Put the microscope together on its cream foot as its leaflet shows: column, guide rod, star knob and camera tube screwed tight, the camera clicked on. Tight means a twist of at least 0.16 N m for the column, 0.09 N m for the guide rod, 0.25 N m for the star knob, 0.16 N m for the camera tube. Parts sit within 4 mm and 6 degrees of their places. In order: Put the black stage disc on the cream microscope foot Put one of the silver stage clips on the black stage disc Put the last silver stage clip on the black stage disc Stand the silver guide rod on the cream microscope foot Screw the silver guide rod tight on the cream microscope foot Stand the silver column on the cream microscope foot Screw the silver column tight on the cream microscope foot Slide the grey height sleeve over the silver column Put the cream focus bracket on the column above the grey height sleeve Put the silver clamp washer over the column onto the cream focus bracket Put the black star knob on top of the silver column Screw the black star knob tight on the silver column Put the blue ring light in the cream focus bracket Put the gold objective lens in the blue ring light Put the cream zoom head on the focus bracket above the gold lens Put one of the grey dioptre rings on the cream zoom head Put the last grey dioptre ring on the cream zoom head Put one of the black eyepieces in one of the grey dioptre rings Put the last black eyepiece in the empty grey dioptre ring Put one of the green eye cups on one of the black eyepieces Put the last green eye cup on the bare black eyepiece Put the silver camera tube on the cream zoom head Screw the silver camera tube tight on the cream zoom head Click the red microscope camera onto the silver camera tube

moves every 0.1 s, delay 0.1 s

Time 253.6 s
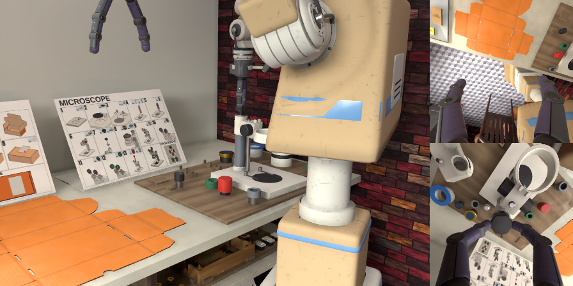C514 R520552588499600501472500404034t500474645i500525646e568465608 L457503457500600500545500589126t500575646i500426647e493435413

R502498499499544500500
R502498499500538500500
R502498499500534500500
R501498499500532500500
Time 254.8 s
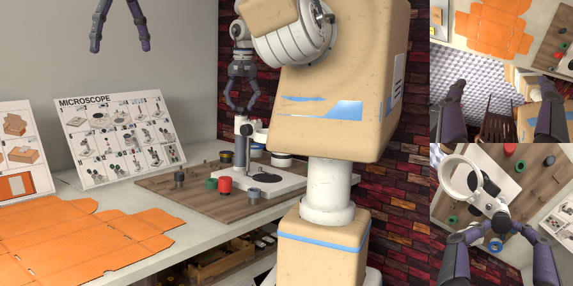C514 R521552589500600501402500521034t500475645i500525646e568466608 L457503457500600500545500589126t500575646i500426647e493435413

R501498499500529500500
R501498498500519501500
hold
hold
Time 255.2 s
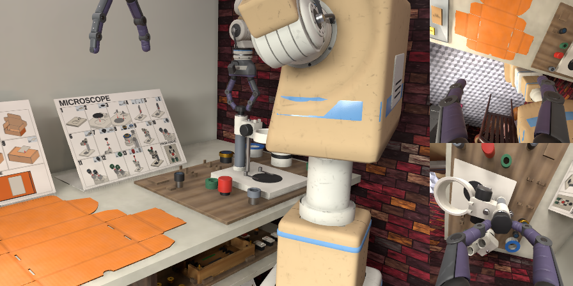C514 R521552588500600500415499552034t500475645i500525646e568466608 L457503457500600500545500589126t500575646i500426647e493435413

hold
R501498499500498500500t500517494i500473490
R501498499500495500500t500506499i500490498
R501498499500489500500t500499500i500501500
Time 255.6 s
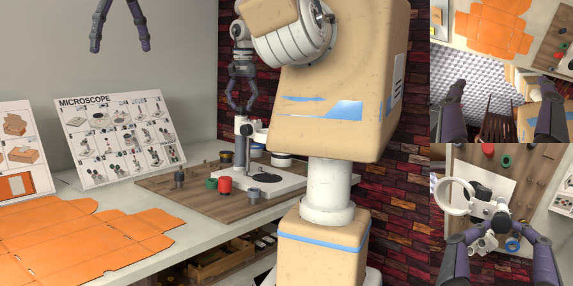C514 R521552589500600500414500550034t500474645i500525646e568466608 L457503457500600500545500589126t500575646i500426647e493435413

R501498498500483500500t500497500i500503500
R501498499500475500500t500495500i500504500
R501498499500467500500t500494500i500505500e498495497
R501499499500459500500t500496500
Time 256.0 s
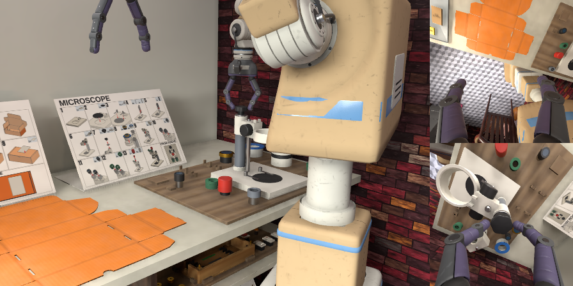C514 R521552588500600500403500525043t500470646i500529647e568466608 L457503456500600500545500589126t500575646i500426647e493435413

R500499499501452500500
R501499499501450500500
R501498499500449500500e498495496
R501498499500449499500
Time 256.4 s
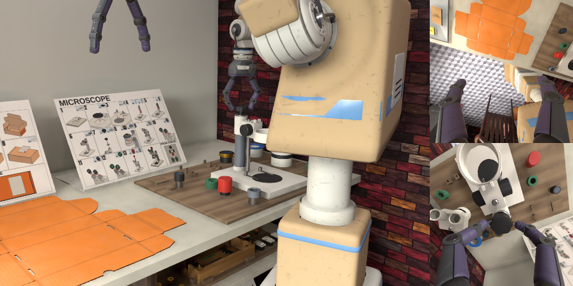C514 R521552588500600500408500460049t500467646i500532647e568465607 L457503457500600500545500589126t500575646i500426647e492435413

R501498500500448500500
R501499499500449500500
R501499499500448500500e498495496
R501499499501449500500
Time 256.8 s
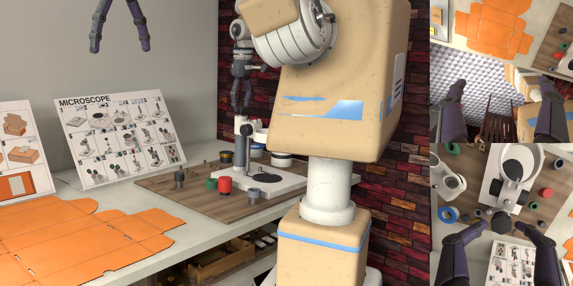C514 R521552588500600500458500409049t500467646i500532647e569463607 L457503457500600500545500589126t500575646i500426647e492435413

R501498499501449500500
R501498499500450500500
R501499499500450500500e498503501
R501499500500454500500
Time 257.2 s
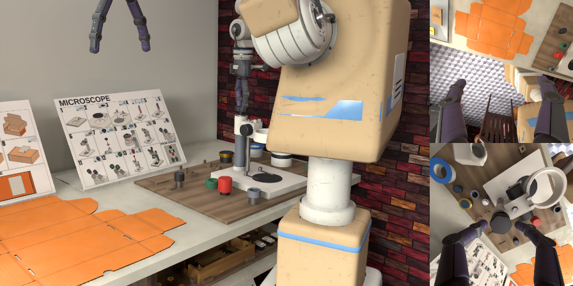C514 R521552588500600500528500404049t500467646i500532647e568461605 L457503456500600500545500589126t500575646i500426647e492435413

R501499500501463500500
R501499499501479500500
R501500499500492500500
hold
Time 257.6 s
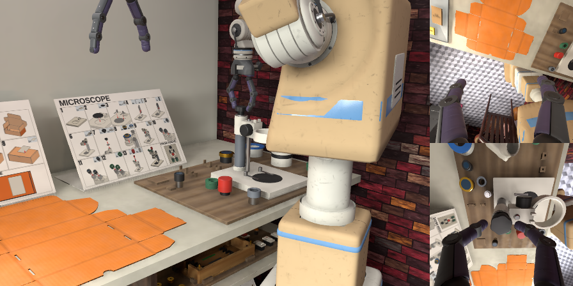C514 R521552588500600501566501425049t500467646i500532647e568461606 L457503457500600500545500589126t500575646i500426647e492435413

R501499499500500500500
hold
hold
Rt500504500i500495500
hold
